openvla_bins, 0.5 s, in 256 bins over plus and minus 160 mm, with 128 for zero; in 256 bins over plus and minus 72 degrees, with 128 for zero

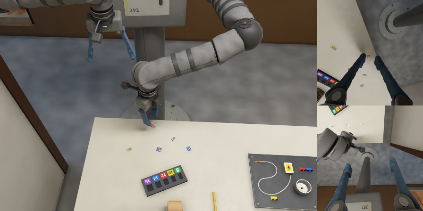R -156 -164 986, 2 59 81, -100 7 -3, 124. L -31 48 1160, 3 59 81, 56 -68 47, 30. Camera 1014, -2 -59 -81

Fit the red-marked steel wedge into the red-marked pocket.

128 128 128 128 128 128 255 127 131 130 129 128 128 28
